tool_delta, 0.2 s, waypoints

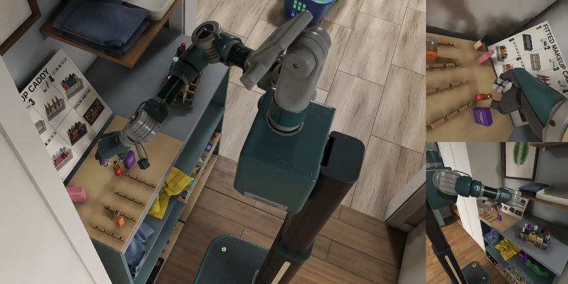R -236 1217 701, -5 98 21, -97 0 -23, 24, tips 15 28 124, 24 67 125, 6 66 125, -10 40 66, -21 39 59. Base. Camera 1321, 5 84 54, 100 -6 0

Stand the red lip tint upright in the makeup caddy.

R500500502500500500501t500500500r500500499l500500500 B500500500
